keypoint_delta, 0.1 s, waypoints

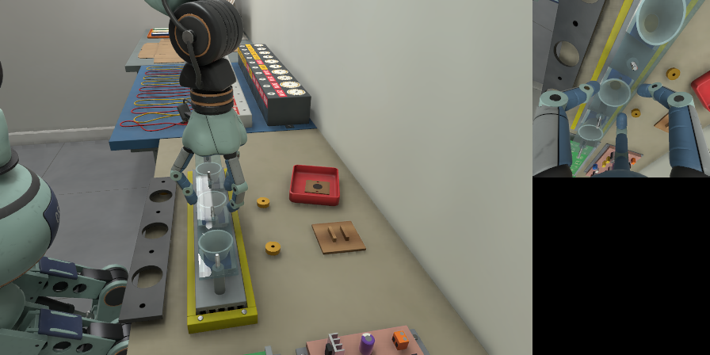R -73 332 485, 0 100 0, 99 0 17, 58, tips 0 -42 147, 29 17 146, -30 18 146. Base. Camera 414, 1 52 85, 100 -1 0

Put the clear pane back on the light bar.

R500500499515501504484500500t500507499i500497499m501497500 B500500500
